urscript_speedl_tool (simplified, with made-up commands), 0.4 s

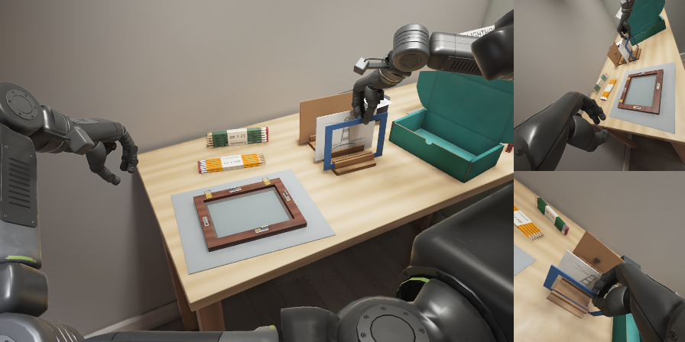R 256 471 843, 2 100 -7, -36 8 93, 0, tips 15 41 124, 24 53 125, 6 53 125, -9 40 59, -21 40 54. L -250 399 542, 8 98 16, -44 18 -88, 17, tips 15 -31 124, 23 -63 125, 6 -62 125, -10 -40 66, -22 -39 60. Base. Camera 608, -1 60 80, 100 2 0

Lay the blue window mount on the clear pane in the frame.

right: speedl(in_tool([0.007, 0.000, -0.081, 0.00, 0.00, 0.00]), a=5)
right: rq_move(254)
right: set_thumb([-0.002, -0.002, 0.000])
right: set_index([0.000, 0.000, 0.000])
right: set_middle([0.000, 0.000, 0.000])
right: set_ring([-0.002, 0.004, -0.005])
right: set_little([-0.001, 0.002, -0.004])
left: speedl(in_tool([0.000, 0.000, 0.000, 0.00, 0.00, 0.00]), a=5)
left: rq_move(211)
left: set_thumb([0.000, 0.000, 0.000])
left: set_index([0.000, 0.000, 0.000])
left: set_middle([0.000, 0.000, 0.000])
left: set_ring([0.000, 0.000, 0.000])
left: set_little([0.000, 0.000, 0.000])
set_base([0.000, 0.000, 0.000])
